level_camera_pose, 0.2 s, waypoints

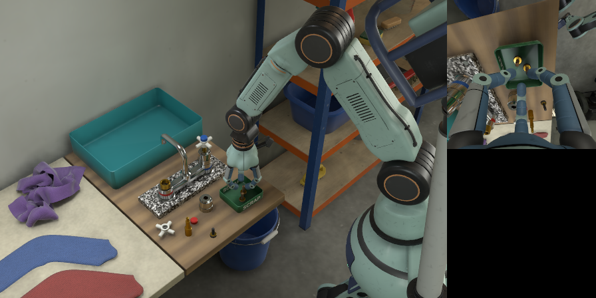R 49 1163 1118, 0 100 0, 5 0 -100, 23, tips 0 -19 147, 17 10 146, -17 10 146. Base. Camera 1226, 0 68 74, 100 0 0
R512791529500600500505500400023t500500500i500500500m500500500 B500500500

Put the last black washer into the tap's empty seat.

R500788509500600501532501405024t500500499 B501500500
